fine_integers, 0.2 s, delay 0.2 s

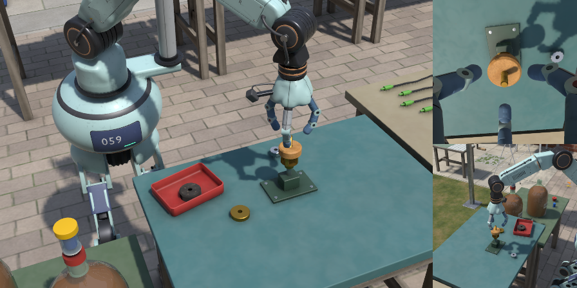R 448 361 170, 0 0 -100, -83 56 0, 63, tips 0 -40 146, 34 20 146, -35 20 147. Camera 1332 -69 871, -77 22 -60, 31 95 -5
44781,36084,16956,14773,-27725,-19,6329,0,-3952,14604,3430,1952,14610,-3451,2011,14695

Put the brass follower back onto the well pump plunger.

46472,31236,18723,14763,-27719,-20,5308,0,-3716,14604,3046,1719,14559,-3032,1731,14568
